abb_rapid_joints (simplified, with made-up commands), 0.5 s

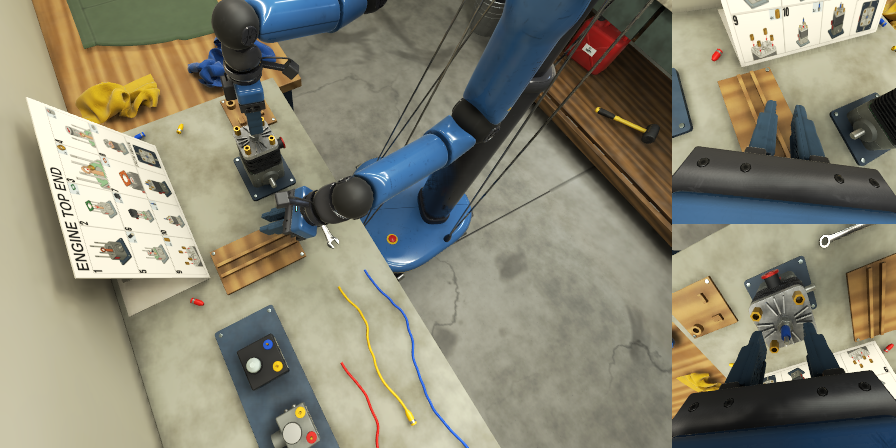R joints -38 38 72 0 -106 25, 533 141 211, 5 4 -100, -22 97 2, 46. L joints 32 -8 106 34 -60 134, 512 355 127, 76 -11 -65, -14 -99 0, 20. Torso joints 824. Base. Camera 418 678 853, -6 -39 -92, -100 8 3
T_ROB_R: MoveAbsJ [-38.3,37.6,71.9,0.0,-106.1,25.4], v10, fine, tool0;
T_ROB_R: g_MoveTo 45.6;
T_ROB_L: MoveAbsJ [31.7,-7.6,105.7,34.0,-60.5,133.7], v10, fine, tool0;
T_ROB_L: g_MoveTo 20.3;
Set_torso [824.0];
Set_base [0.0,0.0,0.0];

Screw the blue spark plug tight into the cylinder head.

T_ROB_R: MoveAbsJ [-37.8,12.9,109.4,0.7,-93.8,27.2], v300, fine, tool0;
T_ROB_R: g_MoveTo 46.3;
T_ROB_L: MoveAbsJ [31.7,-7.6,105.6,34.0,-60.5,133.7], v10, fine, tool0;
Set_base [0.0,-0.1,0.0];
